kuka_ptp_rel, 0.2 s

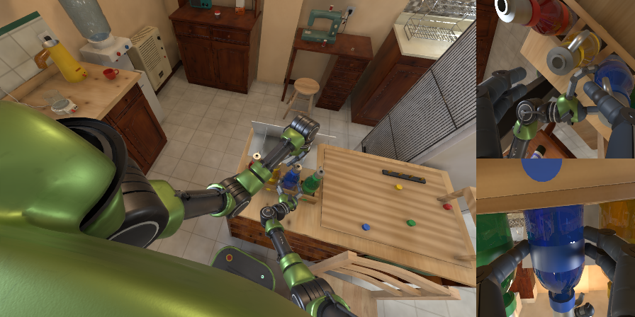R joints -41 3 59 -90 -71 20, 564 -33 104, 97 15 -20, -15 99 0, 60, tips 0 -38 145, 12 39 146, -12 40 147. L joints -22 27 85 6 -98 157, 553 41 255, -30 32 -90, 61 -66 -43, 70, tips 0 44 146, 12 -43 147, -12 -44 147. Torso joints 823. Base. Camera 95 31 965, 47 24 -85, 45 -89 0

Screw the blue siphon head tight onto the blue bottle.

R: PTP_REL {A1 -0.04, A2 -0.04, A3 0.08, A4 0.01, A5 -0.04, A6 -0.02}
R: GRIP(44.9)
L: PTP_REL {A1 -0.32, A2 0.41, A3 2.28, A4 1.44, A5 0.67, A6 0.83}
L: GRIP(65.3)
L: SET_thumb({thumb_x 0.0, thumb_y 6.3, thumb_z -0.2})
L: SET_index({index_x 0.0, index_y -6.8, index_z 0.0})
L: SET_middle({middle_x 0.0, middle_y -6.8, middle_z 0.0})
